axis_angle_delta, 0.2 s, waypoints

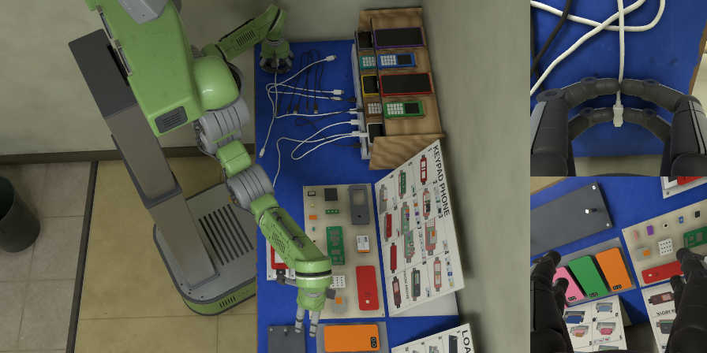R 98 -601 1006, 0 0 -100, 70 71 0, 126, tips 18 -74 147, 18 74 147, -18 74 147, -18 -74 147. L 439 244 797, 0 0 -100, -85 53 0, 0, tips 18 8 130, 18 -7 131, -18 -12 130, -18 12 130. Base. Camera -124 -968 2527, 17 44 -88, 88 -47 -6

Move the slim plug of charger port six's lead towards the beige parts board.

right position: 0.0 0.0 0.0; rotation: -0.05 -0.01 1.00 0.7; index: 0.0 0.0 0.0; middle: 0.0 0.0 0.0; ring: 0.0 0.0 0.0
left position: 0.0 0.0 0.5; rotation: 0.67 0.61 -0.43 0.2; thumb: 0.0 -0.7 -0.4; index: 0.0 1.2 -0.7; middle: 0.0 1.0 -0.6; ring: 0.0 -1.0 -0.6
base: 0.0 0.0 0.0
